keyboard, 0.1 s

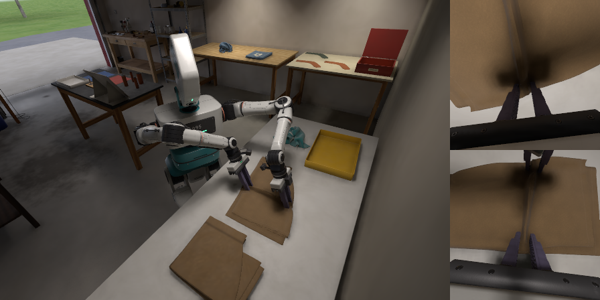R 80 851 792, 36 90 -26, -55 -2 -83, 22. L 257 852 675, 28 94 -20, 55 1 83, 26. Base. Camera 872, -3 61 79, 100 5 0

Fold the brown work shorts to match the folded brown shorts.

R> z22 L> z22
